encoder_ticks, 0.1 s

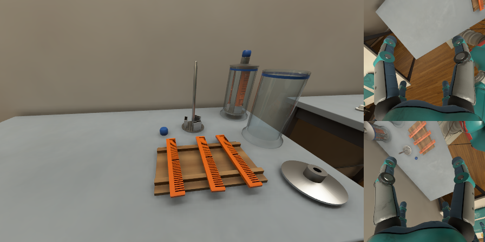R joints 154 23 -126 36 163 -115 -52, 409 -51 561, 2 0 -100, 0 100 0, 126, tips 0 -73 123, 72 0 123, 0 72 123, -72 0 123. L joints 139 62 -110 55 -53 115 -72, 470 357 504, 0 0 -100, 0 -100 0, 126, tips 0 73 123, 73 0 123, 0 -73 123, -73 0 123. Torso joints 373. Base. Head -18 28. Camera 164 -28 232, 84 -27 -47, -31 -95 0
3805,2309,614,2457,3905,737,1458,126,0,-73,123,72,0,123,0,72,123,-72,0,123,3629,2758,795,2671,1448,3360,1231,126,0,73,123,73,0,123,0,-73,123,-73,0,123,373,0,0,2048,1842,2367

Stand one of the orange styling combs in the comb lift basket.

3806,2311,614,2460,3905,739,1458,126,0,-73,123,72,0,123,0,72,123,-72,0,123,3629,2759,795,2672,1448,3360,1231,126,0,73,123,73,0,123,0,-73,123,-73,0,123,373,2,4,1982,1842,2367
